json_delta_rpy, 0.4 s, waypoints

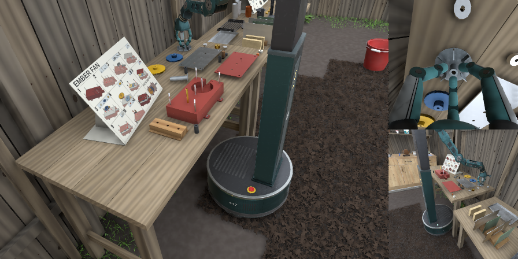R 549 -251 852, 1 0 -100, -99 10 -1, 25, tips 0 -21 152, 19 11 153, -17 10 152. Base. Camera -319 1186 1543, 39 -66 -64, -89 -46 -6

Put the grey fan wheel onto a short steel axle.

{"arm": {"position": {"x": -0.9, "y": 0.2, "z": -1.1}, "rotation": {"roll": -0.1, "pitch": 0.0, "yaw": 0.0}, "grip": 0.11, "thumb": {"thumb_x": 0.0, "thumb_y": 5.3, "thumb_z": 0.0}, "index": {"index_x": -5.1, "index_y": -3.0, "index_z": 0.0}, "middle": {"middle_x": 3.3, "middle_y": -2.2, "middle_z": 0.9}}, "base": {"forward": 0.1, "left": 0.0, "turn_left": 0.0}}
